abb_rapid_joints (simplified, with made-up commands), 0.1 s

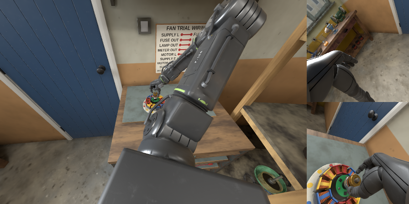R joints 30 137 -87 115 13 8 101, 202 -608 976, 0 0 -100, 90 -43 0, 22, tips 13 15 105, 13 63 105, 5 37 62, -8 34 55, -18 33 50. L joints -30 128 25 121 78 -44 66, 504 263 1066, 0 0 -100, -100 0 0, 81, tips 13 10 103, 18 -89 104, 3 -90 105, -11 -90 102, -24 -88 86. Torso joints 729. Base. Head -75 43. Camera 72 -81 1405, 19 -71 -68, -97 -26 0
T_ROB_R: MoveAbsJ [29.6,137.5,-87.0,115.0,13.1,7.6,100.5], v10, fine, tool0;
T_ROB_R: g_MoveTo 21.9;
T_ROB_R: Set_thumb [12.6,15.1,104.5];
T_ROB_R: Set_index [12.9,62.6,105.3];
T_ROB_R: Set_middle [5.3,36.7,62.2];
T_ROB_R: Set_ring [-8.0,33.9,55.1];
T_ROB_R: Set_little [-18.0,32.9,49.8];
T_ROB_L: MoveAbsJ [-29.5,128.4,25.3,120.6,78.3,-43.5,65.6], v10, fine, tool0;
T_ROB_L: g_MoveTo 80.6;
T_ROB_L: Set_thumb [12.6,10.3,103.3];
T_ROB_L: Set_index [17.8,-89.0,104.3];
T_ROB_L: Set_middle [3.3,-89.5,105.3];
T_ROB_L: Set_ring [-10.6,-90.1,102.1];
T_ROB_L: Set_little [-23.7,-87.9,85.8];
Set_torso [729.5];
Set_base [0.0,0.0,0.0];
Set_head [-75.0,43.0];

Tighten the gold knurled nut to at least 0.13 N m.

T_ROB_R: MoveAbsJ [35.3,131.5,-88.3,99.7,-0.1,37.6,83.1], v800, fine, tool0;
T_ROB_R: g_MoveTo 22.1;
T_ROB_R: Set_thumb [13.1,14.7,104.5];
T_ROB_R: Set_index [12.9,62.5,105.3];
T_ROB_R: Set_middle [5.3,36.8,62.1];
T_ROB_R: Set_ring [-8.0,33.9,55.0];
T_ROB_R: Set_little [-17.9,32.9,49.8];
T_ROB_L: MoveAbsJ [-29.5,128.5,25.3,120.6,78.2,-43.5,65.7], v10, fine, tool0;
